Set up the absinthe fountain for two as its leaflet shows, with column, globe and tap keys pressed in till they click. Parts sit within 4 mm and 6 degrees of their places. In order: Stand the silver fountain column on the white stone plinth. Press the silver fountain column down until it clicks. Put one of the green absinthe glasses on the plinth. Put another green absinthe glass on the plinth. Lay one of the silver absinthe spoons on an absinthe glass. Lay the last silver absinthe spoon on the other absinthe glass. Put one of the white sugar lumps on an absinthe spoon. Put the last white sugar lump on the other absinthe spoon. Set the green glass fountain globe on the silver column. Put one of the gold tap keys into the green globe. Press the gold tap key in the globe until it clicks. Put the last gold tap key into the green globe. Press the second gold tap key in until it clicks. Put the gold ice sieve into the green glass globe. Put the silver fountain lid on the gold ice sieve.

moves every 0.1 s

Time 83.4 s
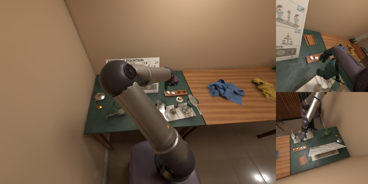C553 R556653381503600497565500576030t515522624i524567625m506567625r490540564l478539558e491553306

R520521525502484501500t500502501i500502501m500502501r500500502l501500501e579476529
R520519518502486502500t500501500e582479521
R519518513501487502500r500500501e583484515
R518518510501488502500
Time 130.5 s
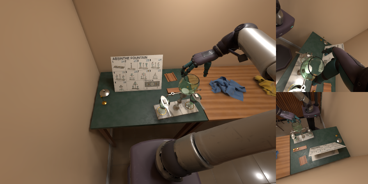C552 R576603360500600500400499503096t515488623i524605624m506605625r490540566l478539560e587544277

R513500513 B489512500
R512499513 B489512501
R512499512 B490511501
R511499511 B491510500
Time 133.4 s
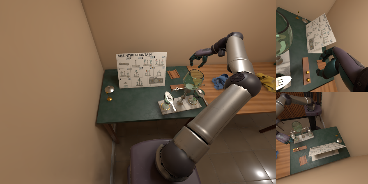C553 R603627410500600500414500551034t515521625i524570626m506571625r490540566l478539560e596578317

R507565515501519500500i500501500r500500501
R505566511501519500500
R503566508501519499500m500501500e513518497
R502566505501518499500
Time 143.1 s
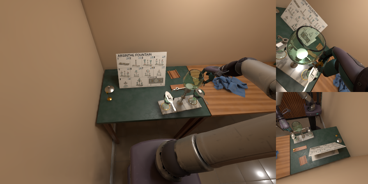C552 R605629374499600503466497594013t515533624i524560625m506561625r490543556l478542551e588544273

R499504499
R499503499
R499502499
hold
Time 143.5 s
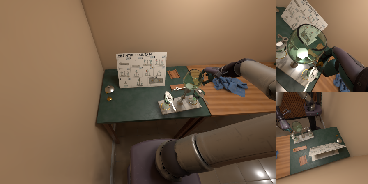C552 R605631374499600502466497594013t515533624i524560625m506561625r490543556l478542551e588545273

hold
hold
Rt503520493i497487496m500490496
Rt501507498i499496499m500496499
Rt500499500i500501500m500501500
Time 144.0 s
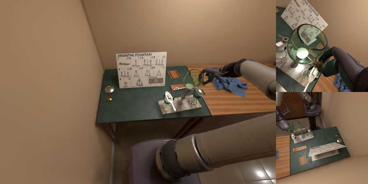C552 R605631374499600502466497594014t515532624i524561626m506562625r490543556l478542551e588545273

Rt500497500i500503500m500503500
Rt500496500i500505500m500505500
Rt500495500i500505499m500506500r500498503l500499504
Rt500497500m500503500r500499503l500499503
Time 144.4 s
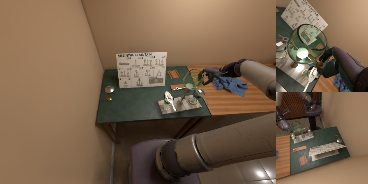C552 R605631374499600502466497594025t515527624i524566625m506568625r490542558l478541553e588545273

Ri500501500r500498507l501498505
Rm500499500r500500504l500500503
R499495499r500500504l500500503
R499491499r500500502l500500503
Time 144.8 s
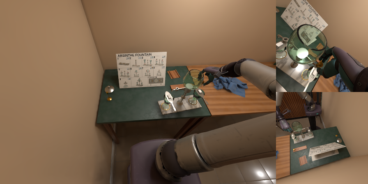C552 R605630374499600502466497594025t515526624i524567626m506567625r490541563l478540557e588545273

R499488499r500500502l501500502
R499488499r500500502
Rr500499501l501500501
R500495499r500499501
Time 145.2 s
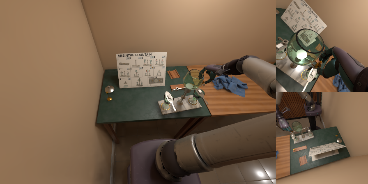C552 R605627374499600502466497594025t515526624i524567626m506567625r490541565l479540559e587543272

Rl500499501
R500499499
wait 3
R499500499
hold
hold
Rt500505500i500494500m500495500
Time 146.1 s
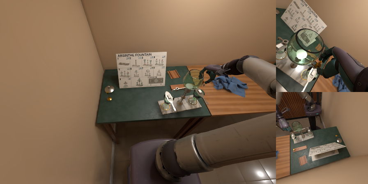C552 R605627374499600502466497594025t515527624i524567626m506567625r490540566l478539560e587543272

hold
Ri500494500m500495500
Rt500504500i500494500m500495500
Rt500504500i500495500m500495500
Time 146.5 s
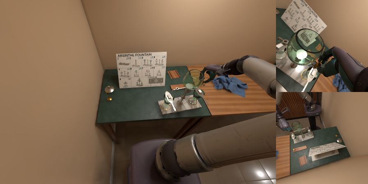C552 R605627374499600502466497594012t515532624i524558626m506560625r490540566l478539560e587543272

Rt500504500m500495500
Rt500504500
Rt500503499i499497499m500498499
Rt501512496i498493497m500494497r500500498l501500498
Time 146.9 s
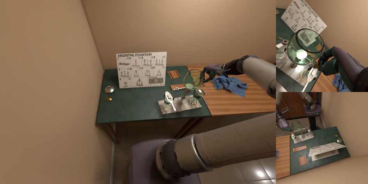C552 R605627374499600502466497594003t515537624i524555625m506555625r490540566l478539560e587543272

Rt500503499i499498499m500498499r500500501l501500500
R500502499t501508498i499497499m500496499r500500498l500500498
R499506499t501507498r500500497l500500497
R499510499t501512495i499494497m499495497r500500497l501500497
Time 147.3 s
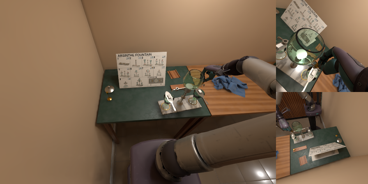C552 R605627374499600503466497594000t516543622i523552624m506552624r490540564l479539557e587544272

R499512499t499495502i501504501m500504501r500500502l500500502
R500514498m500504502r500500502
R500515499t499493503i501505502r500500502
R499516499t499492503r500500501
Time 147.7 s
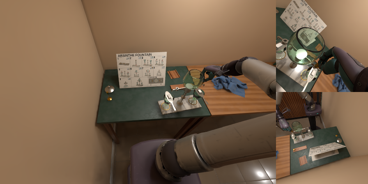C552 R606628375499600504466496594000t515543623i523553624m506554624r490540565l478539559e588544273

Rt499491503i502506503m500503502
R499516499t499489503i502507503r500500501
Rt500492502i502508503m501504502
Ri503511504m501506503
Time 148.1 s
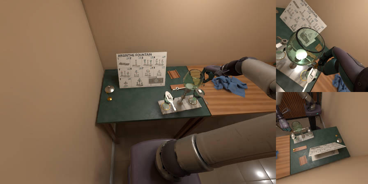C552 R606628375499600504466496594003t515534625i523551623m506552624r490540566l478539559e588544273

Rt501500500i503512504m501507503
Rt500503499i503513504
Rt500504499i503514504m500508503
R499511498t500492500i504527504m500521503
R499503498t500489499i504531503m500525502
R499493501t500490500i504533503m500525502
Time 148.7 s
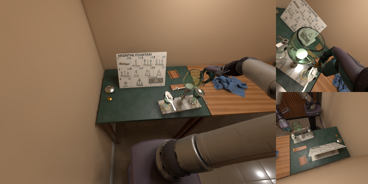C552 R606628374499600503466496594020t515529625i524560624m506570626r490540566l478539559e588544273

R498482506i502527502m500503500
R500477515i498495499m500493499
R500485528i497486499m500491499
R502499543i498486499
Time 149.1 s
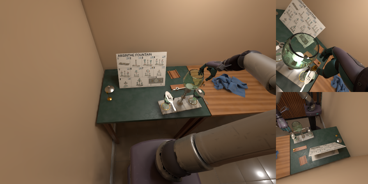C552 R606623377499600503466497594036t515525625i525579626m506572626r490540566l478539559e587544276

R502509555500500499500m500498500
R502516560501500497500
R501520561501500495500i500499500
R501522560502501494500
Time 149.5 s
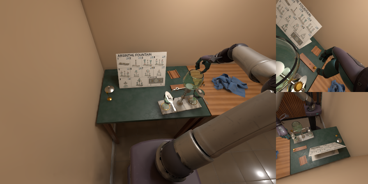C553 R607627399501600502465498594029t515525625i524569625m506569625r490540566l478539559e591552292

R501524560502501494500
R502527558502501493500
R504530556502500493500
R506535550503500493500
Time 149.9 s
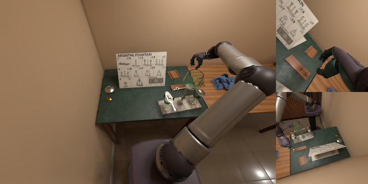C553 R608637420508600504466499594029t515525625i524569625m506569625r490540566l478539559e591564311

R509541541503500494500
R511545524503500494500
R514547503502500494500
R516548484502500494500
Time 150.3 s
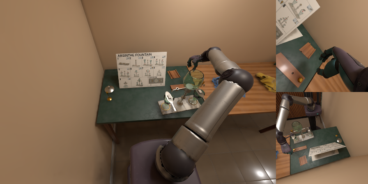C553 R612652431515599506466500594029t515525625i524569625m506569625r490540566l478539559e591576321

R516549471502500494500
R514546468502500495500
R511541473501500496500
R507534481501500497500
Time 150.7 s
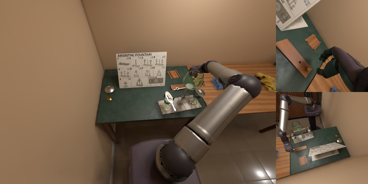C553 R617667422521598508466500594029t515525625i524569625m506569625r490540566l478539559e597578316

R503526488
R501518493
R500511496
R499507498
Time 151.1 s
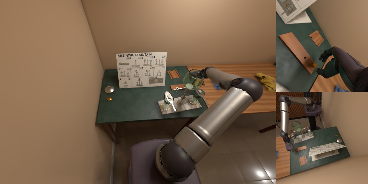C553 R619677418523597508466500594029t515525625i524569625m506569625r490540566l478539559e600581315

hold
hold
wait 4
R499498499
hold
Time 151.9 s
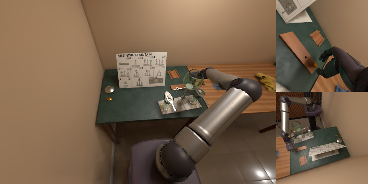C553 R619678418523597508466500594029t515525625i524569625m506569625r490540566l478539559e600582316

hold
hold
R500505498500501500500
R501511498
R500516498
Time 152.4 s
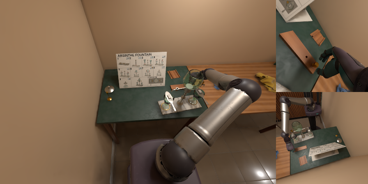C553 R619680418523597508466500594029t515525625i524569625m506569625r490540566l478539559e600583316

R500516499
R499514499
R499511499
hold
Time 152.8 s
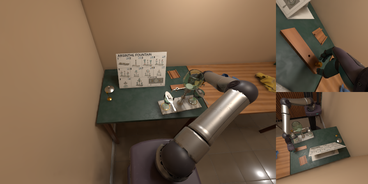C553 R619685418523597508467500594029t515525625i524569625m506569625r490540566l478539559e601586317

R499502499
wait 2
Rt500506500i500495500m500495500
hold
Rt500506500i500495500m500495500
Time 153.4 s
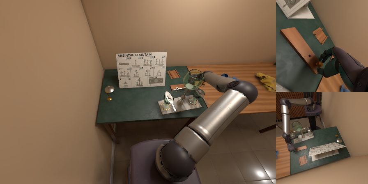C553 R619686418523597508467500594021t515529625i524565625m506565625r490540566l478539559e601587317

Rt500506500i500495500m500495500
Rt500505500i500495500m500495500
Rt500502500i500499500m500499500
Rt501512496i499495498m500496498r500500499l501500499
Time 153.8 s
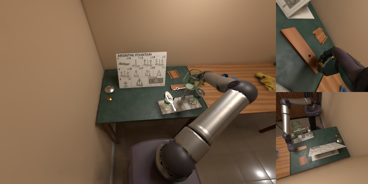C553 R619686418523597508467500594016t515531626i524562626m506562626r490540566l478539559e601587317

Rt502523491i498490496m499491495r500500497l501500497
Rt503530487i498486494m499487493
Rt503528488i498486495r500500497l501500497
Ri498485495m500487494r500500497l501500498
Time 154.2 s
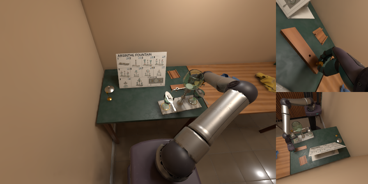C553 R619686418523597508466500594013t515534624i524562625m506561625r490540563l479539556e601587317

Ri497485495l500500498
Rr500500497l500500498
hold
Rr500501497l500501498
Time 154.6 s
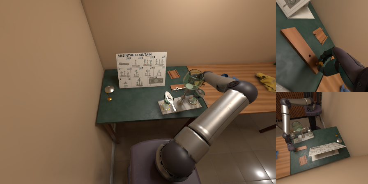C553 R619686418523597508467500594013t515534624i524562625m506561625r490540559l479539553e601587317

hold
R500496499
R499490499r500501499l500501499
R499485499
R499482500
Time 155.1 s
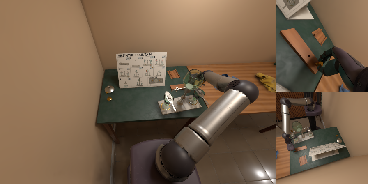C553 R619683418523597508466500594013t515534624i524562625m506562625r490541557l478541552e601585317

R499477502r499501499l500501499
R499471506500499500500
R498461510500498500500e494487499
R497450513500497500500r500502499e493486499
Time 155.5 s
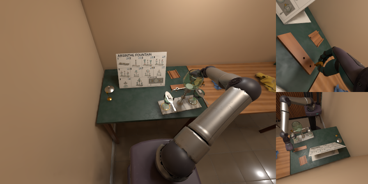C553 R619676420523597508466500594013t515534624i524562625m506561625r490542556l478542551e599581316

R496441514500495500500e491484500
R496436515500494500500
R495433514500493500500
R493432513500492500500
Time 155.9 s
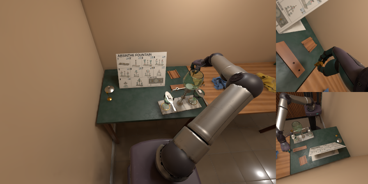C553 R618653426522597510459500591013t515534624i524562625m506561625r490543556l478542551e595575316

R492432511500492500500
R491431510500492500500
R489432507500492500500
R487432504500492500500
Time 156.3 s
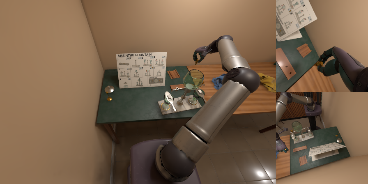C553 R615632430521597511451500587013t515534624i524562625m506561625r490543556l478542551e591572319

R485433499500492500500
R483434494500492500500
R479435488500492500500
R475438481500492500500
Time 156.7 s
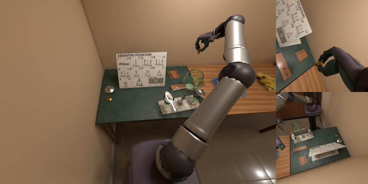C553 R609605429520597514442500581013t515534624i524562625m506561625r490543556l478542551e585568320

R471444472500492500500
R467453463500492500500
R465464455500492500500
R463475448500492500500e495458444
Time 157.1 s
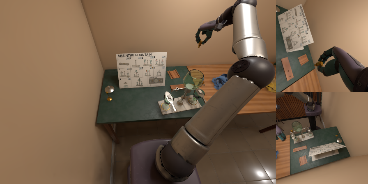C553 R598588418519597516434500575013t515534624i524562625m506561625r490543556l478542551e582554309

R463485444500492501500
R462494442500492501500
R462501441499493501500
R463508442499494500500
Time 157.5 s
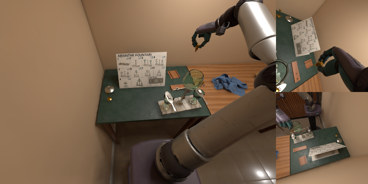C553 R587584401517597518428500569013t515534624i524562625m506561625r490543556l478542551e578541287

R464515443499495500500
R465522445500496500500
R467531448
R471540453
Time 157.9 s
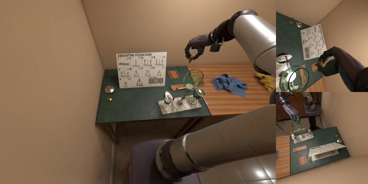C552 R573591379516597519424500565013t515534624i524562625m506561625r490543556l478542551e564532270

R476549461499500501500
R482556469e472494492
R487556478
R492552485
